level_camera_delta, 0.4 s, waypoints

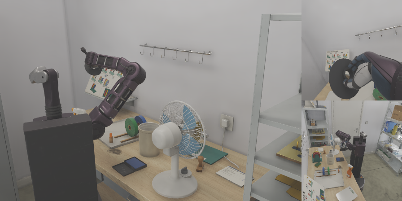R -325 309 1606, -52 54 66, 72 -14 68, 32, tips 12 15 104, 20 59 106, 5 59 105, -8 36 47, -18 35 43. Base. Camera 783, 0 31 95, 100 1 0

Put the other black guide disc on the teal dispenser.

R501500499500500500485t501513498i499494499m500494498r500499501l500500500 B408467500
